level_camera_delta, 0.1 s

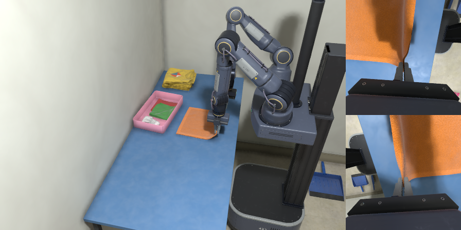R 283 1093 1522, -4 100 -3, -95 -3 32, 4. L 209 1094 1293, -1 100 4, 95 2 -31, 3. Base. Camera 1159, -2 60 80, 100 3 0

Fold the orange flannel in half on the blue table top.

R481482506499500495496 L481482505499500496497 B500500500
